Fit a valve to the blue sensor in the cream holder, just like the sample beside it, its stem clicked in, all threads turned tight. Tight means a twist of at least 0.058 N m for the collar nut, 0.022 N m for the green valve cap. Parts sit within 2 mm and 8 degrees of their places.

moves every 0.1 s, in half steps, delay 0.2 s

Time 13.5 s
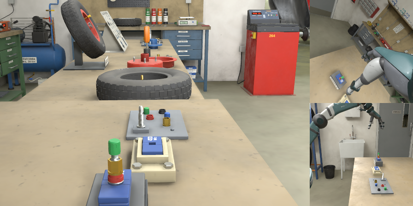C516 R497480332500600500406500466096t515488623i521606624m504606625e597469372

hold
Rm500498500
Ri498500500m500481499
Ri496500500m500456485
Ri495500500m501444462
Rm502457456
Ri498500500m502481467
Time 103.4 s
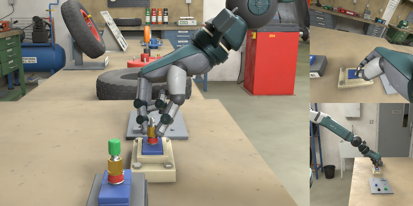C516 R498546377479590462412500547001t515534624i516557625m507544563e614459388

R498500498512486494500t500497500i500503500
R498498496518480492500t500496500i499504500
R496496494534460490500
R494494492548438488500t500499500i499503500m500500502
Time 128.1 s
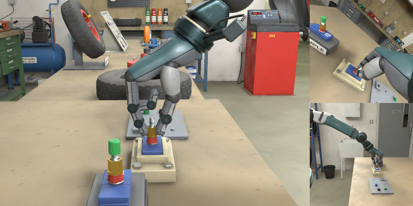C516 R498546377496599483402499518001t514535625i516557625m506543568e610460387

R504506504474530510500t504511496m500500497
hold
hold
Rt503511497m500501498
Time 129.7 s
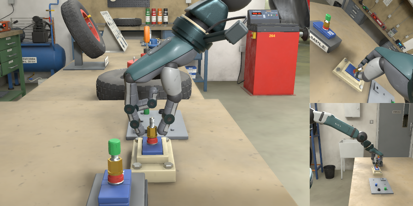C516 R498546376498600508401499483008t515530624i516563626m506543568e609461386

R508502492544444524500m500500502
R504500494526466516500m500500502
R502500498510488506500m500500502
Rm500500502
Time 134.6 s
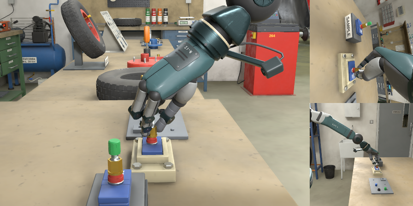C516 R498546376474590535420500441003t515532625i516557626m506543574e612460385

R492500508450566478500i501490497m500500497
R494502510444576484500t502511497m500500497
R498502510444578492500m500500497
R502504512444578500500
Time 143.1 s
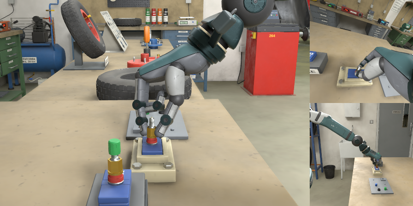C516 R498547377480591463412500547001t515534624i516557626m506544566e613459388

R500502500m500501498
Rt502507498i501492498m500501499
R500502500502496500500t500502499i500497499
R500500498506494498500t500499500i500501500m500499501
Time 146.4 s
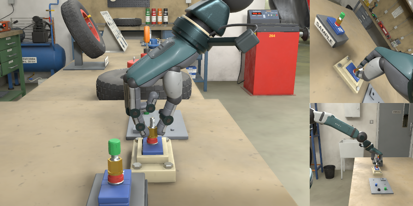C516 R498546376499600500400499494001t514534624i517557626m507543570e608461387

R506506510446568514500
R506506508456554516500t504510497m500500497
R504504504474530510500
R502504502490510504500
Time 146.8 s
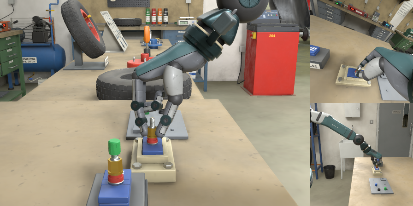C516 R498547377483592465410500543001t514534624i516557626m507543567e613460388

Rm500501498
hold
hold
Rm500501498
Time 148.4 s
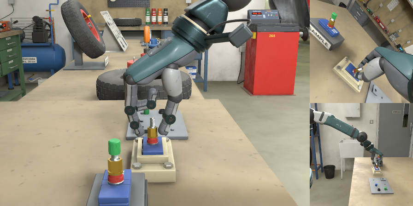C516 R498546376496599512403499476009t515529624i515564626m507544568e609461386

R508500492544444524500
R506502496528466516500m499501502
R502500498
hold
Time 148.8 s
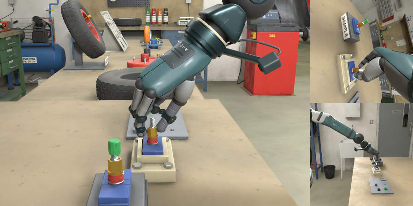C516 R498546376473589536420500440008t515530624i515564626m507542572e613460385

Rm500501502
hold
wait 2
R502502500504496502500t500505500i501493500
R502502500506492504500
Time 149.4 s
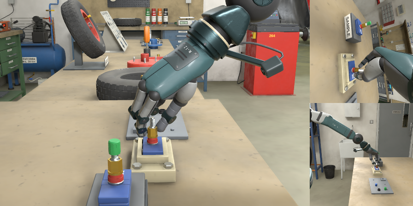C516 R498546376472589536421500439009t515530624i515564626m506543574e613460385

R502500500502498502500t500505500i501493500
R500500500496506498500t500505500i501492500
R496502502486516490500t501503499i501495498m500500499
R494502504478528484500t501507497i501491496m500500497
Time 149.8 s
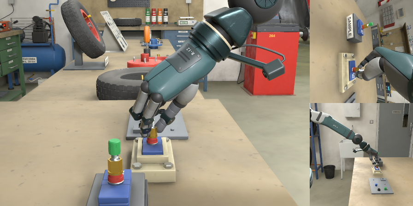C516 R498546376470588537422500438003t515533625i516559626m506544575e613459385

R494502506462548480500t502512496i502489495
R494502508450566478500m500500497
R496502510444576482500m500500497
R498502512442580490500t503510497m500500497
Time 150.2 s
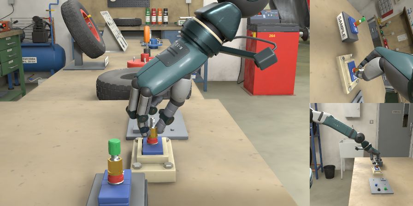C516 R498546376489597523408499461001t514534624i516557625m506544572e609461386

R500504512442580498500m500500497
R504504510442576506500
R506506510448566512500m500500497
R506506508456552516500
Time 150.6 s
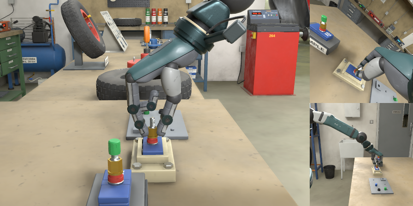C516 R498546376497599484402500517001t514534624i516557625m506544569e610460387

R504504504474530512500
Rm500500497
R500502500498502500500
hold
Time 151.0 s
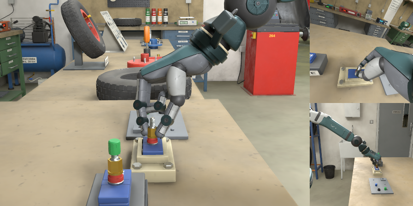C516 R498547377480590462412500547001t514534624i516557625m506544566e613459388

Rm500501498
Rt502508498i501492498m500501499
R500500498504496498500t500503499i500497499
R500500498506492498500t500499500i500501500m500499501
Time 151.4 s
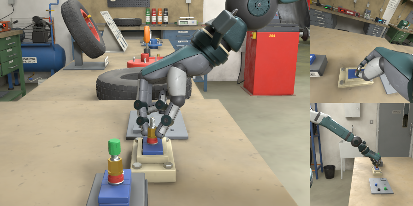C516 R498547377480590462412500547001t514534624i516557625m506545563e613459388

R498500498512488496500t500496500i500503500
R498498496518480492500t500495500i500504500
R496496494534458488500
R494496492550438488500t500499500i499503500m500500501
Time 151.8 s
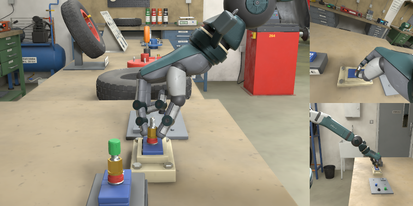C516 R498547377485593467409500541005t514532624i516560626m507544564e612460388

R496496490556426494500m500500502
R498496488556422500500t501501500m500499507
R502496488556422508500
R504500488556424516500m500500504
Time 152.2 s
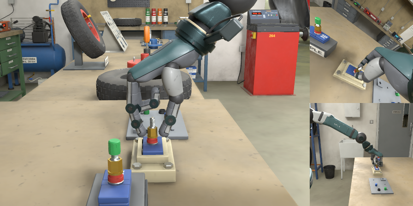C516 R498546376499600498400499497009t514530624i515563626m507544565e609461387

R508502490552432522500m500500502
R508502492546442524500m500500502
R506502496528466516500
Rm500500502
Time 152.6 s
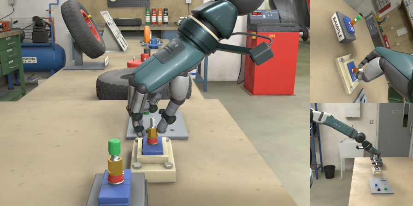C516 R498546376479593532415499447008t515530624i515563626m507543571e612460385

Rm500500502
Rm500501502
hold
hold
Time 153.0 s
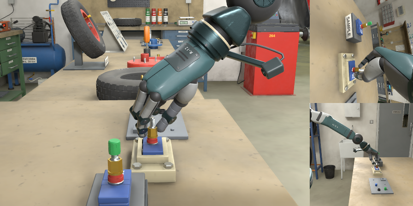C516 R498546376471589537421500439008t515530624i515563626m507543574e613459385

hold
R502500500506492506500t500504500i501493499
R504502498512486510500
Rt500504500
R500500500498502498500t500502500i500501500
R496500502486516490500t501503499i501497499
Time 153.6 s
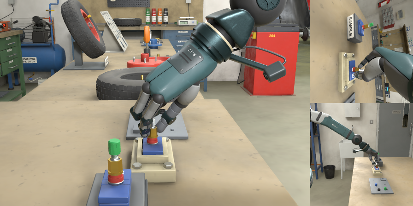C516 R499546375466585539425500434003t515533624i516559625m507544574e614459385

R494502504476528484500t501507498i501493498m500500497
R492500506460548476500t501509497i501489497
R492500508448568474500i501491497m500500497
R494500510442578478500t502509498i502490497m500500497
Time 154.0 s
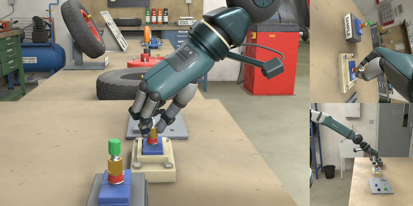C516 R498546376478592532416499446002t514534624i516558625m507544573e611460386

R496502512440582488500m500500497
R500504512438584498500m500500497
R504504512438582506500t503510497i501491497m500500497
R506506510444570512500
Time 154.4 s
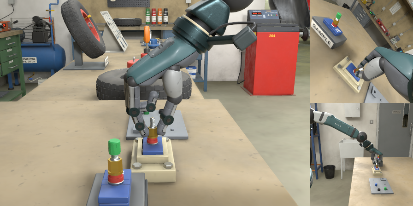C516 R498546376499600496400499500001t514534624i517557625m507544569e609461387

R506506508454554514500m500500497
R506504506472532510500
Rm500500497
hold
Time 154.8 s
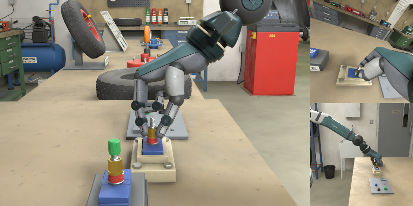C516 R498547377482591464411500545001t514535624i516557625m507544566e613459388

hold
R500500500504496500500t501504499i500495499
R500500498506492498500t499500500i500499500m500500501
R498498498512488494500t500498500i500502500
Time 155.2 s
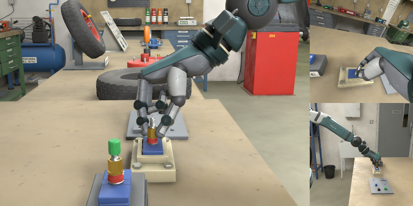C516 R498547377480590462412500547001t515535624i516558625m507544564e614459388

R496498498518478492500t500496500i500504500
R496496494536458490500
R496494490550436488500i500502500
R496494488558424492500i499502500m500499503
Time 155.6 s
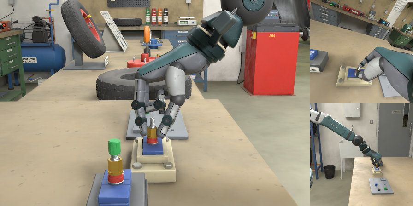C516 R498547377488595471406499535005t514532624i516561626m507544565e611460388

R498498488560420500500m500499505
R502498488560418510500t501500500
R506498488558422518500
R508500490554430524500m499500502
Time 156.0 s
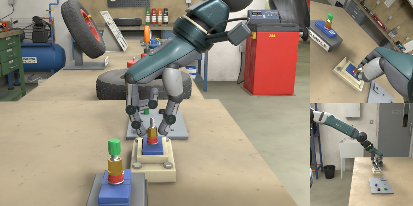C516 R498546376497600510402499480008t514530624i515563626m507543568e609461386

R510502492546442526500m499500502
R506502496530466518500
R502500498512486508500m500500502
R500502500502498502500m500500502
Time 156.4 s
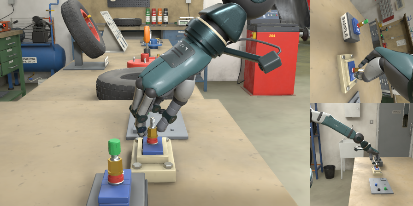C516 R498546376470588537422500438008t515530624i515564626m506543571e614459385

Rm500500502
R500500500m500501502
hold
hold
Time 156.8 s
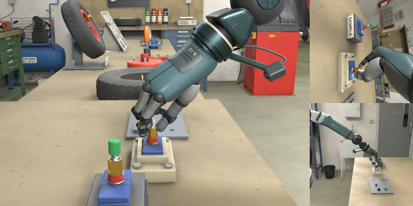C516 R498546376468587538423500436008t515530624i515564626m506543573e614459385

R502500500506492506500t500504501i501493500
R502502500512488510500
Rt500504500i501493499
Rt500506500i501496500
R500502500498502498500t500507498i501493498
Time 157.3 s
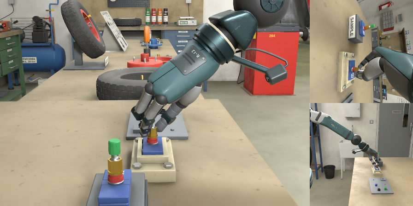C516 R498546376462583541427500432003t515533625i516559626m506544574e615459385

R500502500494506494500t501512496i502487496m500500497
R498504500488512490500t502517494i503482493
R496502502482520486500m500500497
R494502504470536480500t503518494i503482493m500500497
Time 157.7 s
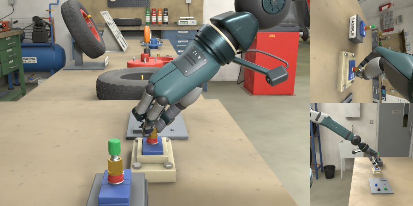C516 R498546376465585539425500434001t515534625i516557626m506544573e614459385

R492502506460550476500m500500497
R492502508456558476500m500500497
R494504508456560480500
R496506510456562488500i503483494m500500497
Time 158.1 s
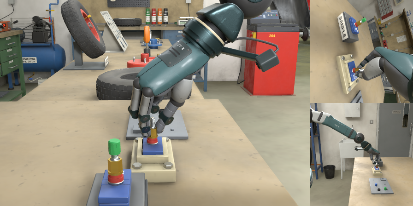C516 R498546376487596525410499457001t513534625i516556626m506544569e610461386

R498506510456562494500
R502508510460556498500
R502508508468546500500t508518494m500500497
R502508506480528500500
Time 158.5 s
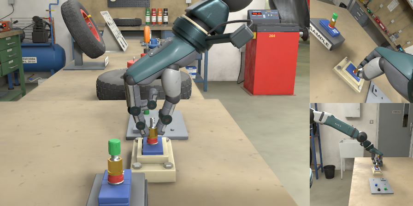C516 R498546376499600496400499500000t511535624i516556626m506544566e609461387

hold
Rt509517494m500501499
hold
R500506500t507513496i502487495
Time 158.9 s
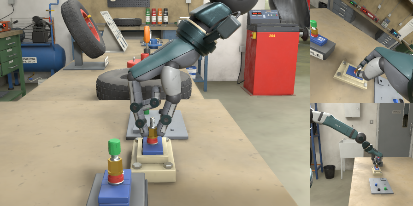C516 R498546376497599484401500517000t511535624i517557626m506544563e610461387

R500506500502496498500t502504499i500495499
R500504500506492498500t500499500i500501500m500499500
R500504498512484498500t500497500i500503500
R500502498518476500500t500495500i500505499
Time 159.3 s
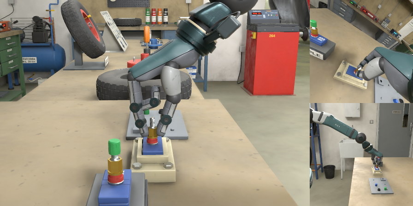C516 R498546377498599485401500515002t512534624i517557627m506545563e609461387

R500496494532456502500t502494500i499508499m500501504
R500492490544438504500t502497500i498507499m500499504
R502494490548434508500t503500500i499503499m500499508
R504498492542442512500i499499500
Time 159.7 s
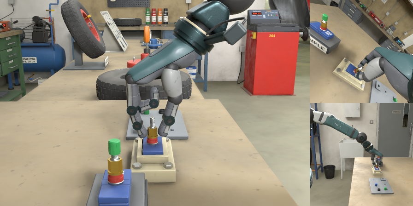C516 R498546376499600503401499490010t512529624i516564626m507544565e609461386

R504500496526464510500i500498500m500500505
hold
Rm500500502
Rm500500502
